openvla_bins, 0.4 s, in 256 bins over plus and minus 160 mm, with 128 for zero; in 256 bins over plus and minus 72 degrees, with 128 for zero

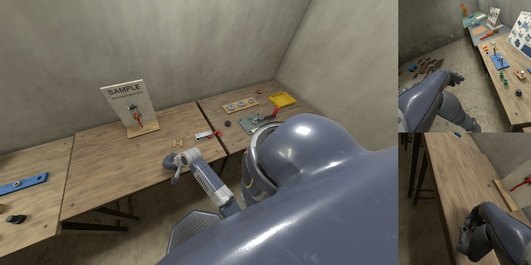R -143 202 715, 0 61 80, -93 -30 23, 5, tips 18 32 106, 18 60 108, 6 43 71, -10 40 63, -21 39 56. L -569 264 167, -21 46 86, 82 -40 42, 96, tips 15 12 123, 21 -106 124, 4 -106 125, -13 -107 122, -28 -104 102. Base. Head -36 53. Camera 1508, 0 -61 -80

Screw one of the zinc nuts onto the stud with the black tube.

130 124 125 128 128 128 0 128 128 128 128 128 128 128 128 126 128 128 126 128 129 127 128 128 128 128 128 128 255 128 128 128 128 128 128 128 128 128 128 128 128 128 128 128 128 128 128 128 128
